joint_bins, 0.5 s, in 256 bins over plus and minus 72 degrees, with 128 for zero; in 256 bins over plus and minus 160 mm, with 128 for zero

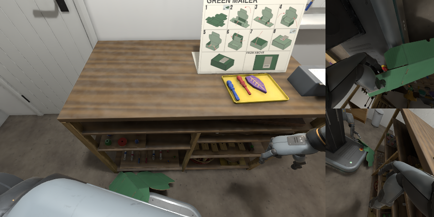R joints -8 63 4 127 85 -91 -49, 381 -331 699, -11 -24 -97, 13 96 -25, 53, tips 16 -1 124, 28 93 125, 6 44 75, -13 40 66. L joints -54 13 -29 69 -15 32 -125, 69 175 342, 95 3 -31, 20 70 69, 18, tips 17 -30 123, 25 -64 124, 6 -65 124, -14 -66 121. Torso joints 463. Base. Head 15 52. Camera 122 19 1211, 59 16 -79, 26 -97 0

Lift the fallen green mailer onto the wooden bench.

128 128 128 128 128 128 128 141 128 128 128 128 128 128 128 128 128 128 128 128 128 128 128 127 128 128 128 37 127 129 129 128 132 129 128 133 129 129 134 128 128 128 128 128 128 128
